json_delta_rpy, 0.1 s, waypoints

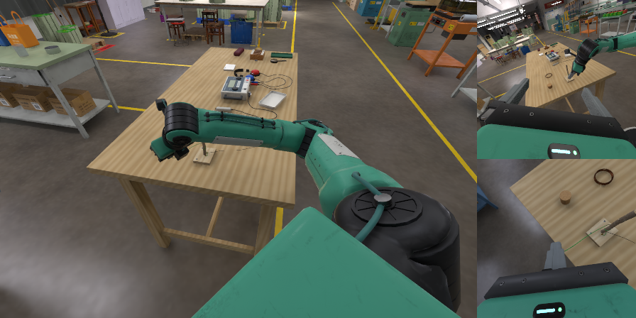R 605 -205 151, 58 4 -82, 8 -100 0, 0. L 535 106 372, 37 -90 -25, -87 -24 -42, 110. Camera 117 -55 579, 54 -48 -69, -66 -75 0

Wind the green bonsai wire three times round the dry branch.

{"right": {"position": {"x": -81.0, "y": -99.7, "z": 0.0}, "rotation": {"roll": 0.1, "pitch": 2.8, "yaw": -11.6}}, "left": {"position": {"x": -0.5, "y": -0.8, "z": -0.2}, "rotation": {"roll": 0.0, "pitch": -0.1, "yaw": 0.0}}}
